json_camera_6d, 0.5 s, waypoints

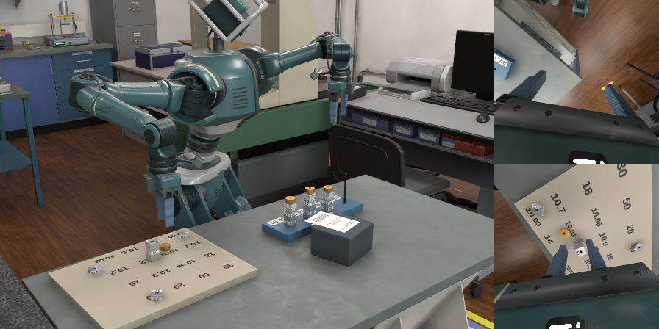R -193 127 1379, 1 95 33, 47 28 -84, 36. L 303 -162 1927, 1 95 32, 41 -30 86, 110. Base. Camera 678, -1 -95 -32
{"right": {"position": [-0.193, 0.127, 1.379], "rotation": [0.885, -0.160, 0.438, 0.466, 0.283, -0.838], "gripper": 0.036}, "left": {"position": [0.303, -0.162, 1.927], "rotation": [-0.913, -0.119, 0.390, 0.408, -0.298, 0.863], "gripper": 0.110}, "base": [0.000, 0.000, 0.000]}

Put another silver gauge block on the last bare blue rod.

{"right": {"position": [-0.225, 0.149, 1.366], "rotation": [0.777, -0.206, 0.595, 0.629, 0.251, -0.736], "gripper": 0.036}, "left": {"position": [0.303, -0.162, 1.927], "rotation": [-0.913, -0.118, 0.391, 0.408, -0.298, 0.863], "gripper": 0.110}, "base": [0.000, 0.000, 0.000]}
